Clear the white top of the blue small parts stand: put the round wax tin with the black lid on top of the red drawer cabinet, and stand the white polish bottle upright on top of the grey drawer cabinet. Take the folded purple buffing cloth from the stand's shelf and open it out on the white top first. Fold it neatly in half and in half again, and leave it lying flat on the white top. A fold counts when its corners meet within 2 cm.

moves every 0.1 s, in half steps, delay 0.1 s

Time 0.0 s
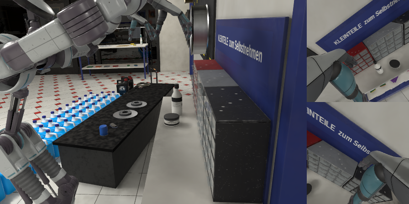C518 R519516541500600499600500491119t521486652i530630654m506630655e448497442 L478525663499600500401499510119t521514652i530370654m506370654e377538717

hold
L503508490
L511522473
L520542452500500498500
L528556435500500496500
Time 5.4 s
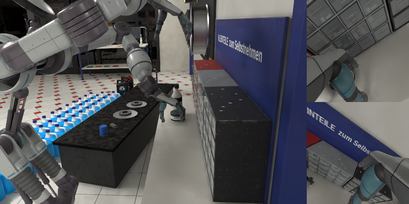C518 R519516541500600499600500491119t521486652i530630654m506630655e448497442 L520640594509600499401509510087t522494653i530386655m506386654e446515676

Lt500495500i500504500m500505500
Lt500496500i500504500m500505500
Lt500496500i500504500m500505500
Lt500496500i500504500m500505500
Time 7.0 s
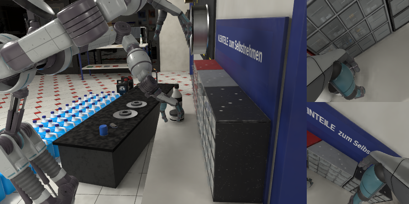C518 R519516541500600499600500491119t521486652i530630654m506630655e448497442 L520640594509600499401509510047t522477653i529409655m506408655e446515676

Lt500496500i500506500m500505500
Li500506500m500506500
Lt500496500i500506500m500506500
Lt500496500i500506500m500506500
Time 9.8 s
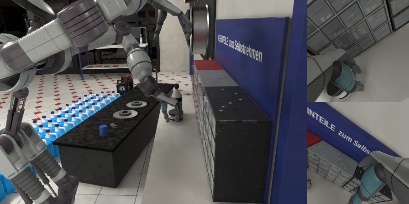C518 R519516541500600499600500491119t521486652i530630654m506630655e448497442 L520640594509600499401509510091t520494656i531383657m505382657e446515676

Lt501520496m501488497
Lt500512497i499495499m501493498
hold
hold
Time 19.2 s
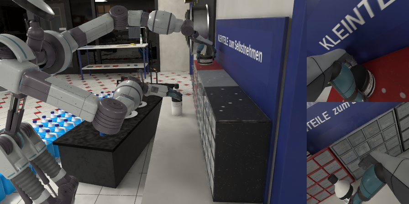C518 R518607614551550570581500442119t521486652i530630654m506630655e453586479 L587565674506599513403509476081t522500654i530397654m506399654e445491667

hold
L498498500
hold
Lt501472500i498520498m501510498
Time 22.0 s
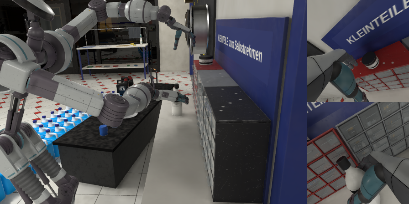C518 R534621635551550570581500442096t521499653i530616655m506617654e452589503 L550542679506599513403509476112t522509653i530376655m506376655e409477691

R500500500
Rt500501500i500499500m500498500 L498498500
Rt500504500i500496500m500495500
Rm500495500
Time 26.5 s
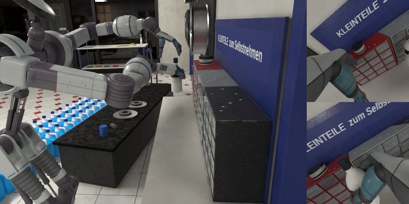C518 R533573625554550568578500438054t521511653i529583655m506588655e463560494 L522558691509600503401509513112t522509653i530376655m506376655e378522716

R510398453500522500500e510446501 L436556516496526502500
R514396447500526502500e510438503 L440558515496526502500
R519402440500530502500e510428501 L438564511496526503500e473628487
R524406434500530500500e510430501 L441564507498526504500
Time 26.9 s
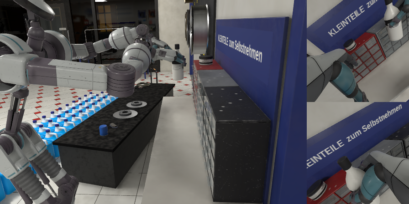C518 R535553615564550559568500426054t521511653i529583655m506588655e465549494 L509569694510599498405510530112t522508653i530376655m506376655e373556715

R535414428500528500500e507442495 L443566501500524502500
R549430425500524500500e503456488 L448570498498522502500
R566448423500520500500e501466478 L454574497498522502500
R578466423500514500500e500478470 L459574493500522502500
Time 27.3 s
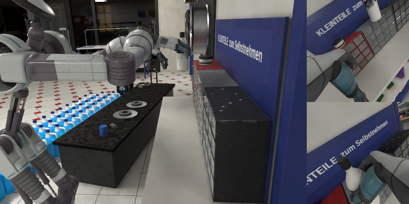C518 R544538601573550546554500416054t521511653i529583655m506588655e466539491 L498582694510599495412511545112t522508653i530376655m506376655e367573711

R584484421e500490464 L459578491500522502500
R588494424e499496462 L459574489500520500500
R590498424e499498462 L459574489498520500500
R587500428e498500468 L461574489500520500500
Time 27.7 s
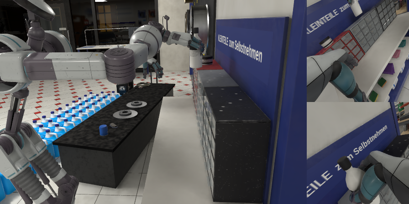C518 R561536586575551543550500413054t521511653i529583655m506588655e465538484 L490597692509599493419511558112t522508653i530376655m506376655e360584707

R580508435e497504471 L463574492500520500500
R564520451500500498500e498510484 L467562492500518500500
R542534469e499518490 L471552492498514502500
R522538484t505531496i500479493m500487495e498522496 L479538493498510502500
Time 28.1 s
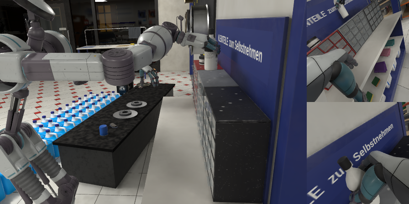C518 R578540573575550543550500413053t521511653i529583655m506588655e465540480 L483612690508599492428512569112t522508653i530376655m506376655e355591704

R509528495e500516500 L486524496500506500500
R500512500e500506502
R496502502e500502502
Re500498500
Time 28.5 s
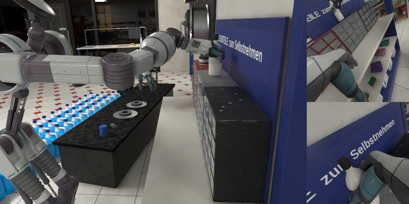C518 R579544573575550543550500413053t522511653i530582655m506587655e465542479 L481616689508599491430512571112t522508653i530376655m506376655e354593703

hold
hold
R498500500
R498504500
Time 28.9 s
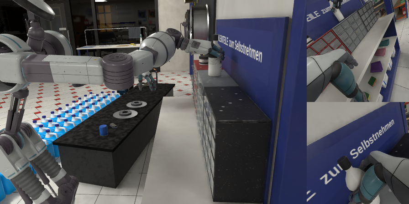C518 R579544573575550543550500413053t522511653i530582655m506587655e465542479 L481616689508599491430512571112t522508653i530376655m506376655e354593703

R496510500
R498508500
R498510500
R498508500
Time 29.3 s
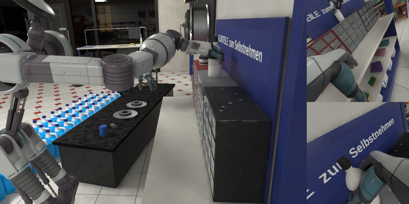C518 R579546573575550543550500413053t522511653i530582655m506587655e465544479 L481615689508599491430512571112t522508653i530376655m506376655e354593703

R496512498
R498496498
hold
hold
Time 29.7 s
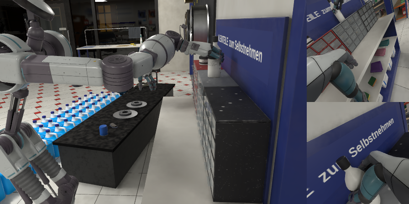C518 R579547573575550543550499413053t523511653i530582655m506587654e464544479 L481616689508599491430512571112t522508653i530376655m506376655e354593703

R500496500
hold
hold
R500500500t501519499i500488497m500493498 L498502496500502500500
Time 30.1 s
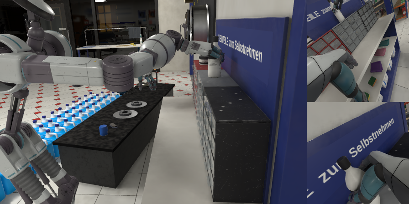C518 R579547573575550543550500413053t523511653i530582655m506587654e464544479 L481615689508599491430512571112t522508653i530376655m506376655e354593703

Rt500503500i500498500m500499500 L499508490
Rt500499500i500501500m500501500 L498512486500504498500
L498514486500504498500
Rt501501500i500501499m500501499 L498514484500506498500
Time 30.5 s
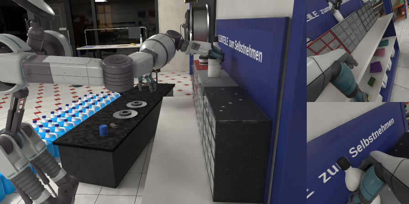C518 R579547573575550543550500413058t522507653i530584655m506588655e464544480 L481617687509599491432512572112t522508653i530376655m506376655e354594702

Rt501501500i500501500 L498516480502506498500
Rt501498500i500504500m500504500 L499520478502508498500
Rt500496500i500511500m500511500 L497522475500508498500
Rt500493500i500516500m500516500 L497522475500508498500
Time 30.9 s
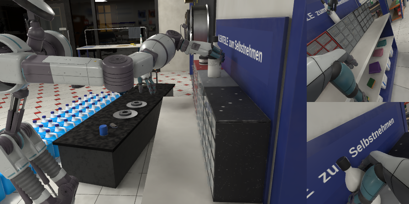C518 R579547573575550543550500413062t522506653i530587655m506591654e464544480 L480621683509599492435512575112t522508653i530376655m506376655e354596701

Rt499491500i500519500m500516500 L497522475500508498500
Rt499492500i500518500m500513500 L499522478502508498500
Rt500492500i500515499m500511500 L499524478500508498500
Rt500493500i500511499m500510500 L499522478500508498500
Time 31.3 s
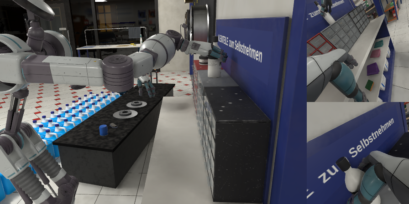C518 R579547573575550543550500413093t521496653i530609655m505610654e464544479 L480626678510599492440512579112t522508653i530376655m506376655e353598700

R496498500t500496500 L497522475500508498500
R480488498t500500501i500503500 L497520475502508498500
R461476491 L497522475502508498500
R438462479t500503500e495486455 L497522475500508498500
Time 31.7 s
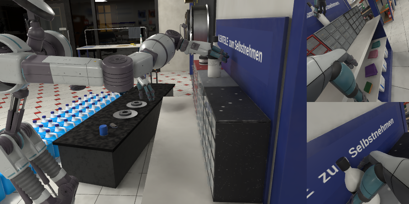C518 R577545573575550543550500413106t521491653i530618654m505618654e464544477 L479630674511599492445512582112t522508653i530376655m506376655e353599699

R424452463t500503500e491480439 L497522475500508498500
R416446448496498502500t500503500e487476424 L497520475500506498500
R415446439492492503500t500502500e480476413 L497520475500506498500
R418460428483486506500t500503500e474474400 L497524475500508498500
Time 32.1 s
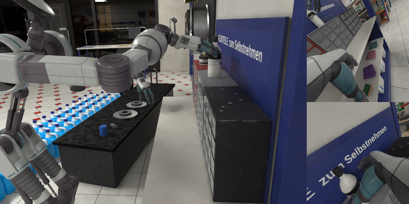C518 R559535563574551543551498414102t522495654i530618654m505618654e462540463 L479635668512599492449513585112t522508653i530376655m506376655e353602697

R423470420477480509500t500503500e465470391 L499520476502508496500
R430480415473474511500e457470386 L497524475502508498500
R433480418471472511500e453468390 L497522475500508498500
R433484418470472513500e447468391 L497522475500508498500
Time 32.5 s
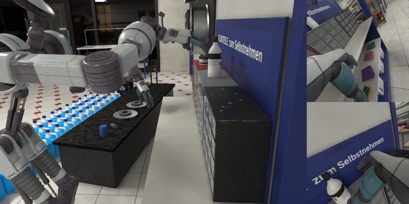C518 R544531547565563544564487425099t522498654i530618654m505618654e454534441 L478640663513599492455513588112t522508653i530376655m506376655e353603696

R433484420470472513500e444468399 L497522475500508498500
R433480418471472511500e437466402 L499522476502508498500
R435486418469472510500e434470408 L497524477502508498500
R435482420469472510500e432468413 L499522476502508498500
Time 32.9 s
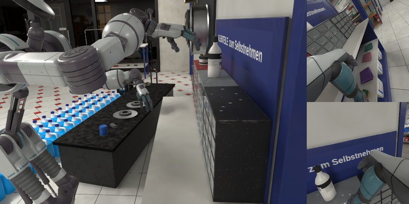C518 R530528531552575540578477442099t522498654i530618654m505618654e442528422 L478644659514599492460513591112t522508653i530376655m506376655e354605695

R435486422470472513500e429472417 L497522477500508498500
R433484422470472513500e427472423 L499522476500508498500
R435484422471472511500e426476429 L497522475500508498500
R435484420471474511500e423476432 L499522476502506498500
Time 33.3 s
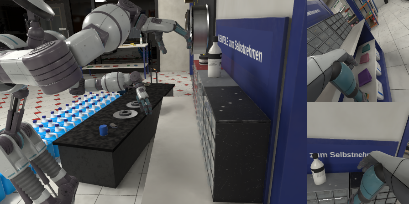C518 R517525515540586532589473463099t522498654i530618654m505618654e427523406 L478649654515599492465513593112t522508653i530376655m506376655e354607693

R435488420471474511500 L497524475502508498500
R435484422471472511500 L499520478500508498500
R435488424470472513500 L497522477500508498500
R435488424470474513500 L496520479500506498500
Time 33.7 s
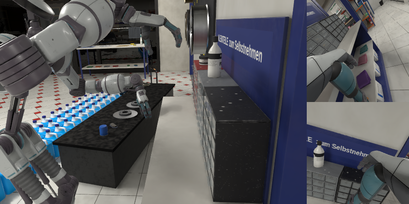C518 R503524499528594519596474486099t522498654i530618654m505618654e412520394 L477653649516598492470513595112t522508653i530376655m506376655e355609692

R435486424471474511500e427486457 L498516482502506498500
R436486426471474511500e428484461 L498516484
R440488430473476509500 L500512486500504498500
R452490444479480508500 L499510490500504498500
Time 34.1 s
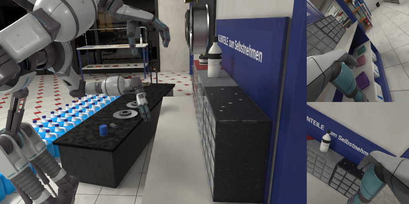C518 R491521485521598506597479506099t522498654i530618654m505618654e398518386 L476656646516598492473512596112t522508653i530376655m506376655e355611690

R467494460485486506500 L499508492500504500500
R484496480491492505500 L501506494
R495500493
hold
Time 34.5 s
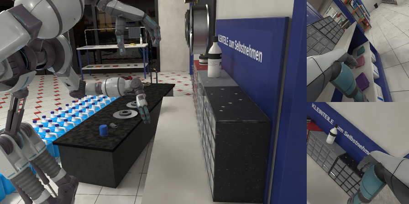C518 R485520477518598499597483517099t522498654i530618654m505618654e393518384 L476657644517598492475512596112t522508653i530376655m506376655e356611690

hold
hold
Lm500502500
Lt500501500i498498500m500518498
Lt500503499i495496499m500551480
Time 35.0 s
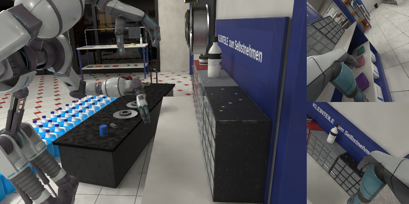C518 R485520478517598498597483516099t522498654i530618654m505618654e393518384 L476658644516598492475512596112t522508653i530376655m506377655e356611690

Lt500505499i493495499m502564453
Li494497499m502547445
Lt500503499m502520459
hold
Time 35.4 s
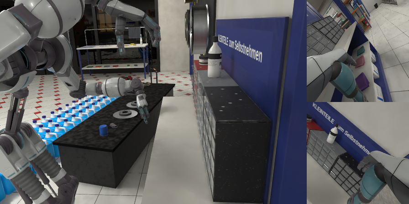C518 R485520478517598498597483516099t522498654i530618654m505618654e393518384 L476658644516598492475512596085t522513652i522371653m508444599e356611690

Lm501501494
hold
R500502500 L498502500
R502510500e506514501 L498508500
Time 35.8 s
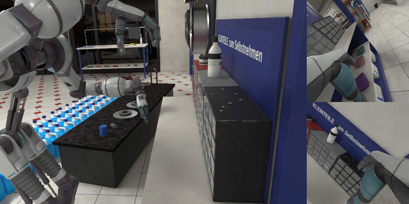C518 R485520478517598498597483516099t522498654i530618654m505618654e393518384 L476658644516598492475512596085t522514652i522371653m509445593e356611690

R502520500500500502500e520538502 L496520500e497508506
R504534500e530560504 L496532500e499518510
R504542498e532572504 L498540502500500502500e501526512
R502548498e530578504 L500546502e501536508
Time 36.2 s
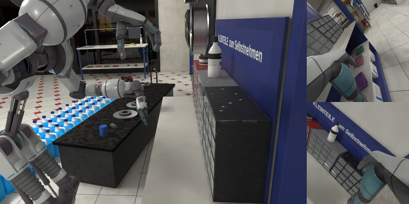C518 R485527477516599499597484516099t522498654i530618654m505618654e397528385 L475664644516598492475512596085t522514652i522371653m509445593e355614691

R500552500e528578503 L502552500e501538506
R498552500e524574503 L500554500e500540504
R500550502e522570503 L500550500e500540504
R500546500e522564505 L500544500e500540504
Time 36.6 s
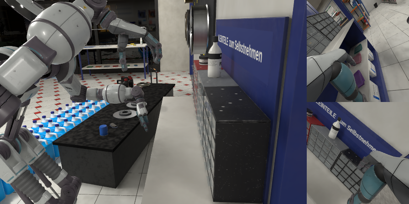C518 R486539478517599499597484516099t522498654i530618654m505618654e402544385 L475676645515598492475512596085t522514652i522371653m509445593e355622693

R500544500e520560504 L500544498e500540504
R500544500e518558504 L500544500e500540504
R498544500e518558504 L502544500e500540502
R500542502e518556504 L502542500e500538502
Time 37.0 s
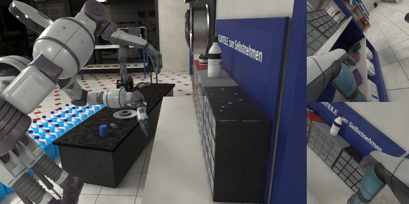C518 R485547477517599499597484516099t522498654i530618654m505618654e405556386 L475684644515598492475512596085t522514652i522371653m509445593e355630693

R500538500e516552504 L502540500e500536502
R500540500e516550504 L500538500e500536504
R500544500e514554504 L500542500e500538502
R500546500e514556504 L500546500e500538502
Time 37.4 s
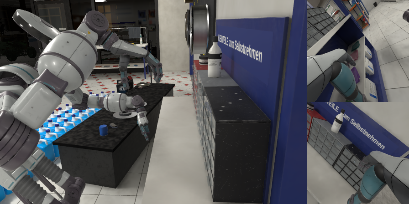C518 R485556478517599499597484516099t522498654i530618654m505618654e408567386 L476693644515598492475512596085t522514652i522371653m509445593e356638694

R500542500e514554504 L502544500e500538502
R500544500e516554504 L502542500e500538502
R500542500e516554504 L502542500500500498500e500538502
R500546500e516556504 L500546500e500538502
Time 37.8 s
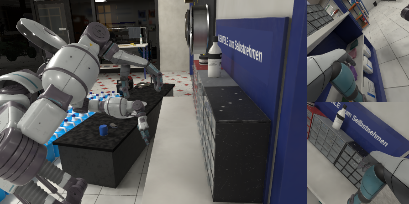C518 R485564478517599499597484516099t522498654i530618654m505618654e410578387 L476701644516598492475512596085t522514652i522371653m509445593e356645694

R500546500e516556504 L500548500e500540502
R500548500e516560504 L500548500e502542500
R500546500e518558504 L500546500e502542500
R500546500e520560504 L500546500e502540502
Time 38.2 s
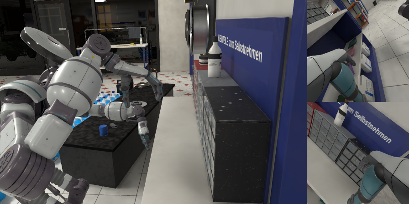C518 R485573477517599499597484516099t522498654i530618654m505618654e413590387 L476710644516598492475512596085t522514652i522371653m509445593e356654694

R498542500e521558507 L502542500e502540502
R498534502e525554509 L502534500e502536504
R498524502e525542509 L502522500e502528504
Re519528508 L500512500e500516504
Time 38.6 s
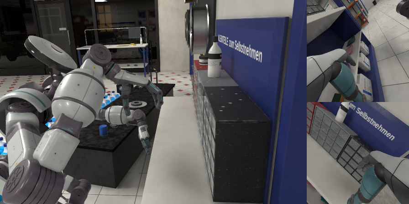C518 R485580478517599499597484516099t522498654i530618654m505618654e418601389 L476717644516598492475512596085t522514652i522371653m509445593e356661695

L500504498e500504502
hold
L500502500
hold
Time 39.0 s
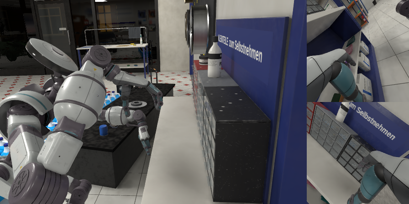C518 R485580478517599499597484516099t522498654i530618654m505618654e419602389 L476717644516598492475512596085t522514652i522371653m509445593e356661696

hold
hold
hold
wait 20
L520506488t500495501i500505501
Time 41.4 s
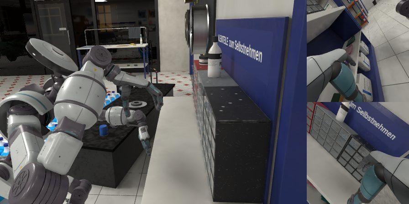C518 R485580478517599499597484516099t522498654i530618654m505618654e419602389 L476718644516598492475512596085t522514652i522371653m509445593e356661696

L543512475t500491502i500510502
L567518462498500502500t500488501i500513501
L578522457t499488501i499512501
L582522453498500502500t500489500i500511500
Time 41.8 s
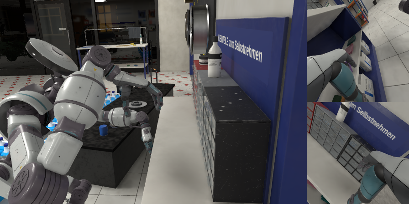C518 R485580478517599498597484516099t522498654i530618654m505618654e419602389 L488721638515598491475513596066t522502654i522385655m509445593e369665693

L580522451498500502500t500490500i500510500
L580520453498500502500t500490500i500511500
L578522455498500502500t500489500i500511500
L573520460t500490500i500511500
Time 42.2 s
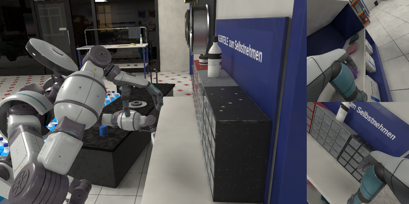C518 R485580478517599498597484516099t522498654i530618654m505618654e419602389 L504726628513599489475514596047t521489654i521398655m509445593e386672686

L567520466500500500500t500491500i500511500
L562518471500500500500t500491500i501510500
L557520475t500491500i500505500
L551518480t500501500i500501500
